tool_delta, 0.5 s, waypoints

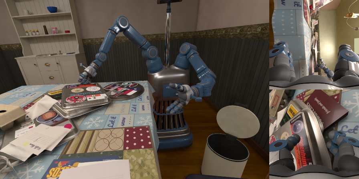R -379 258 847, -57 64 -51, -14 54 83, 66, tips 0 -45 116, 15 43 117, -15 44 117. L 166 287 559, -91 0 -42, 0 -100 0, 115, tips 0 72 116, 15 -71 118, -15 -71 118. Camera 1092, -2 38 93, 100 6 0

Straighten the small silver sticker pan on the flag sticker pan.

R481519464499502494501t500500500i500500500m499499500 L500500500t500500501i500500500m500500500
